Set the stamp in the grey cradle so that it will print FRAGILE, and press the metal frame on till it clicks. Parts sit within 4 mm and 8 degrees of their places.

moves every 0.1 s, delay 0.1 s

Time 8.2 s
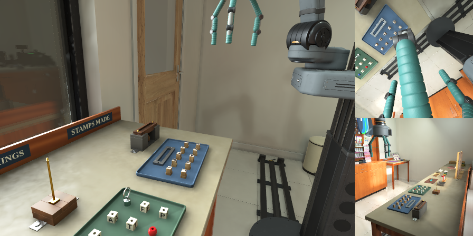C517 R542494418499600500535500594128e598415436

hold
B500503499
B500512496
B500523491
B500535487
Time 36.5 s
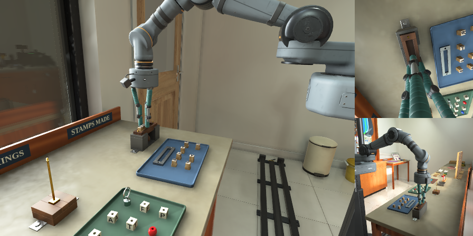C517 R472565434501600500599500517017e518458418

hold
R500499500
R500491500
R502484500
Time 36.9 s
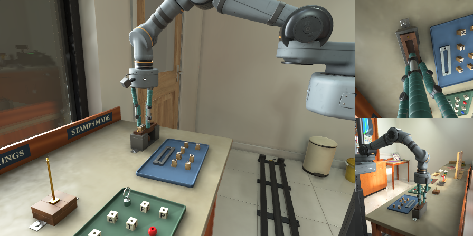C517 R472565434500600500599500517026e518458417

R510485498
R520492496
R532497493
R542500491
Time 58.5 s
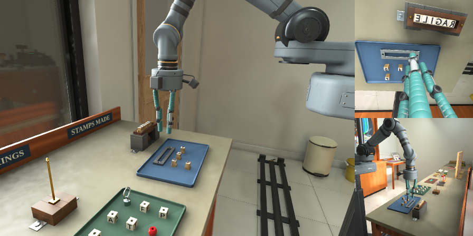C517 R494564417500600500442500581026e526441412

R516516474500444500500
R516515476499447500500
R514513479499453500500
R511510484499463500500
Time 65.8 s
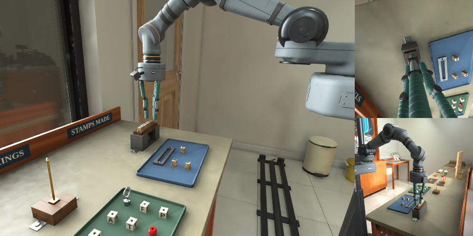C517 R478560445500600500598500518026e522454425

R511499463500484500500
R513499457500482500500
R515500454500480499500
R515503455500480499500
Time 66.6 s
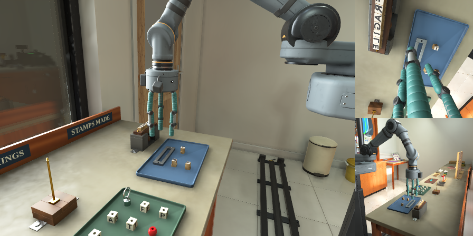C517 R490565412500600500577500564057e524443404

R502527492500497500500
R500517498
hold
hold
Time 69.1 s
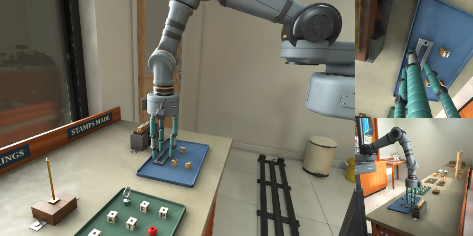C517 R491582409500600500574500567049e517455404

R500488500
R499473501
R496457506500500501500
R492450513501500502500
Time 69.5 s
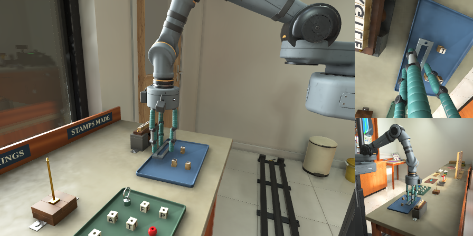C517 R490574409500600500574500567049e519451403

R484459525501501503500
R478474535502502504500
R473489542502503505500
R472497542503503506500
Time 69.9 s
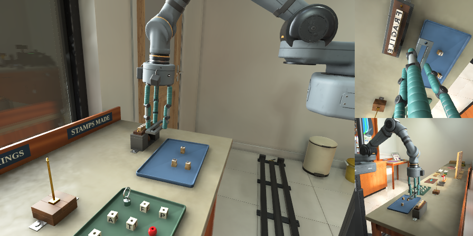C517 R482559421494600502575503566049e525442407

R476500537503502507500
R481501530502502506500
R488504519
R494507509501500502500
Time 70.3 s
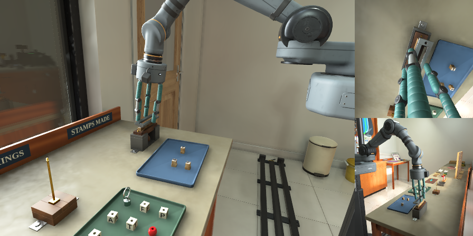C517 R473559435487599505577507563049e524446416

R498506502
hold
hold
hold
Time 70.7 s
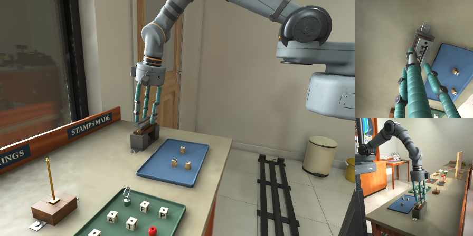C517 R472561436485599506577508564049e523448417

hold
R500501500
R500503500
R499503500
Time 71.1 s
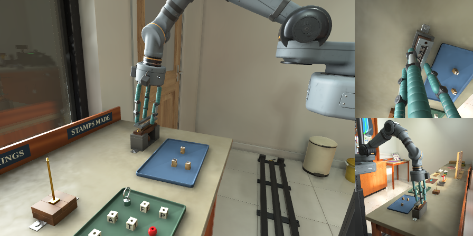C517 R472561436485599506577508563049e523448417

R499502500
R499502501
R499502501
R499502501499500497500
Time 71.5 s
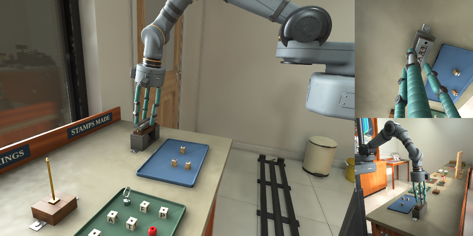C517 R471562436485599506577508563049e522449417

R499502500497500495500
R499503501496500493500
R499504501496500492500
R499504501497500493500
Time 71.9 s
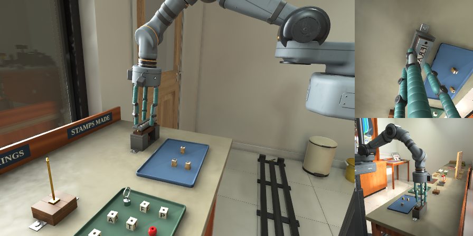C517 R471563437494600502577503563049e520453419

R500503500499500496500
R500503500
R500502500500500500500
hold
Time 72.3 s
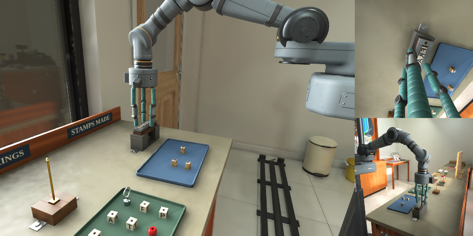C517 R471565437500600500577500563049e518459421

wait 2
R500500500
hold
R500503500
R500505500
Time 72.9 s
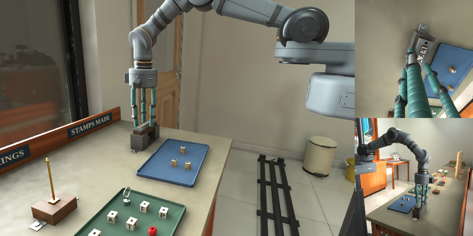C517 R471565437500600500578500563049e518459421

R500507500
R500509500
R500511500
R500513500
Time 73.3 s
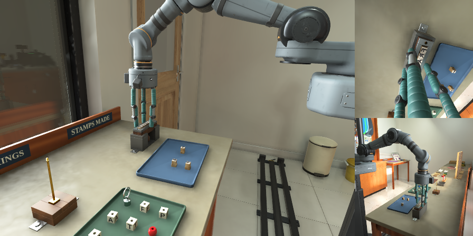C517 R471565437500600500578500563049e517460421

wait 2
R500513500
hold
R500509500
R500504500
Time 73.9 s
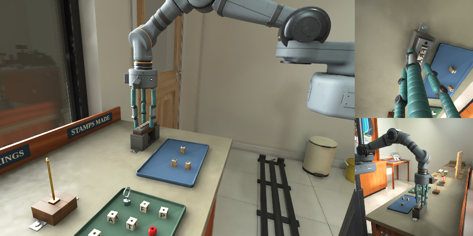C517 R471566437500600500578500563049e517460421

R500500500
R500498500
R500497500500500500500
hold
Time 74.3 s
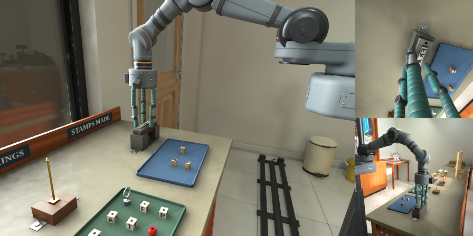C517 R471565437500600500578500563049e518459421

hold
hold
R500502500
R500503500500500500513
hold
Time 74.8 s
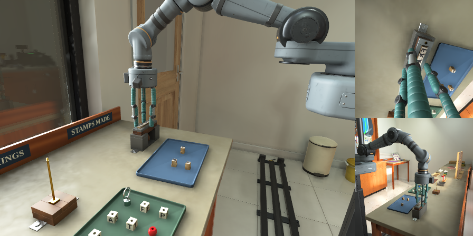C517 R471565437500600500578500563049e518459421

hold
hold
R500499500
R500493500
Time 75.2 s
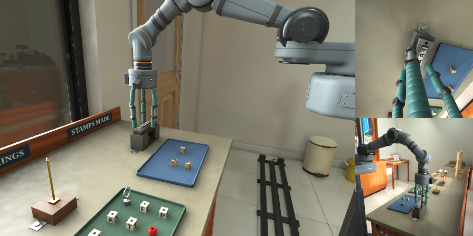C517 R471566437500600500578500563062e518460421

R501484500
R504471499
R510460497
R520455492
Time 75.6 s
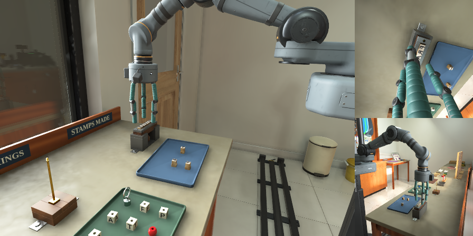C517 R471559436500600500577500563062e520455420

R530456487e525458484
R536463484
R536472484
R529483488
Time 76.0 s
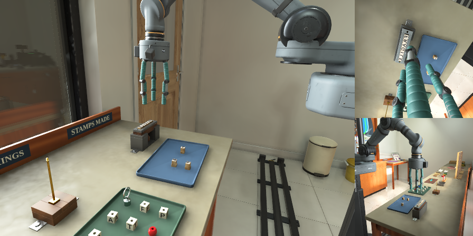C517 R483540433499600500578501563062e531437415

R519492493
R509498496
hold
hold
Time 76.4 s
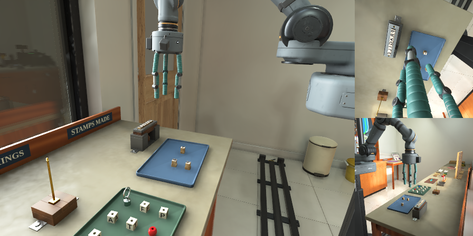C517 R492535429499600500578501563062e538429411

hold
hold
hold
hold
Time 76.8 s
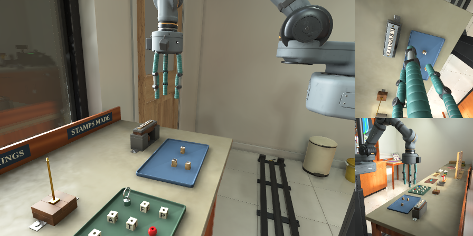C517 R492536429500600500578500563062e538430411

hold
hold
hold
hold
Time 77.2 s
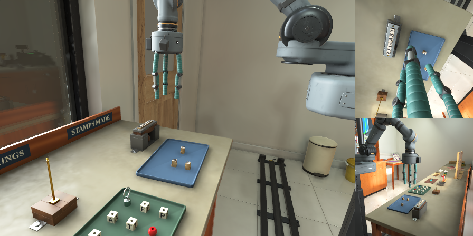C517 R492536429500600500578500563062e538430411

hold
hold
hold
hold
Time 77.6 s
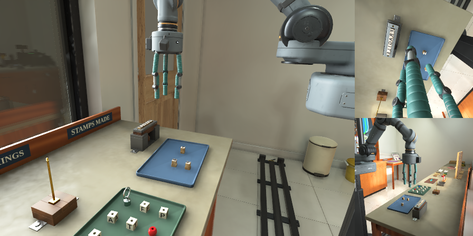C517 R492536429500600500578500563062e538430411

done
